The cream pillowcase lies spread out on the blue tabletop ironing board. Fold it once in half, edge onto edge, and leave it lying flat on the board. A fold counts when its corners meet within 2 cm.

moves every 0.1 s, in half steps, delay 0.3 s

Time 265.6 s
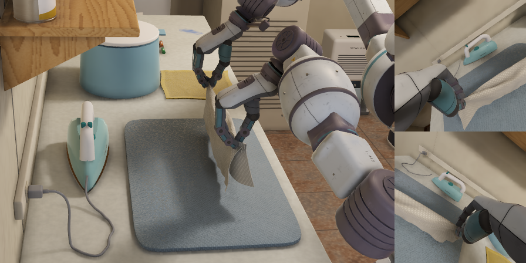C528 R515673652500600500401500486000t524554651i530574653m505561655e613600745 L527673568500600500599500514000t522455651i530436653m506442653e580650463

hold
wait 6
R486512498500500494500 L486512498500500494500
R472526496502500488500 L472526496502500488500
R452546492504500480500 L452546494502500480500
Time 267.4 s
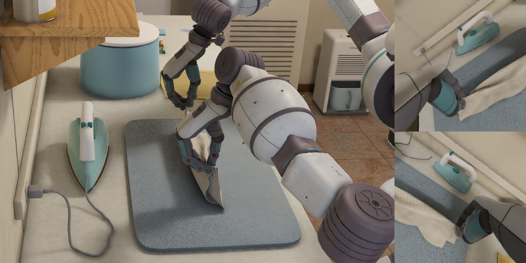C528 R497692649530595504406531487000t524554651i530574653m505561655e583599726 L508692566530595504595470513000t522455651i530436653m506442653e572662470

R444536494502500482500e432556468 L446536496504500482500
R458522494502500486500e448548476 L460522494502500488500
R472514494502500490500e462538482 L472514494500500492500
R484506498 L484506496500500496500
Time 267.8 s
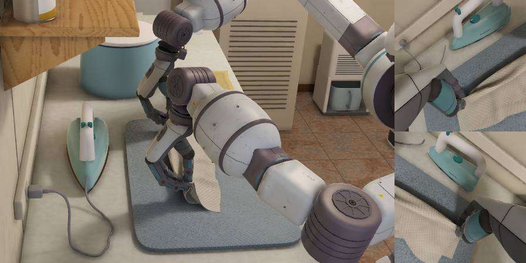C528 R482703647548588506413548488000t524554651i530574653m505561655e565611718 L494703564548587507587451512000t522455651i530436653m506442653e566666478

hold
hold
hold
hold
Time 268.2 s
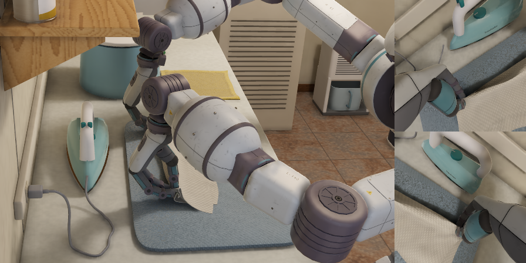C528 R479705647552585507416553488000t524554651i530574653m505561655e560616715 L490705563552585507584447511000t522455651i530436653m506442653e564667481

R500500500
Rm501495498
Rt498500499i500501500m500502499 Lt500498499i500498500m500495500
Rt498486501i500507501m500516501 Lt499508501i500487501m500488500
